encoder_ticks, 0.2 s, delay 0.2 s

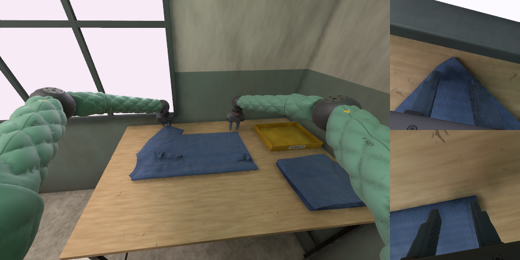R joints 93 18 -117 55 108 -70 19, 1026 -150 38, 0 0 -100, 24 -97 0, 39. L joints 95 39 -117 76 78 -53 59, 1013 351 37, 39 9 -91, 23 -97 0, 39. Torso joints 653. Base. Head 8 35. Camera 155 14 628, 80 11 -58, 14 -99 0
3107,2254,713,2671,3277,1254,2265,39,3127,2490,714,2907,2933,1450,2714,39,653,0,0,2048,2138,2446

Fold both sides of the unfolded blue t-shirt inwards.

3098,2253,710,2668,3275,1262,2269,39,3117,2484,713,2895,2932,1458,2712,39,654,0,0,2048,2137,2446
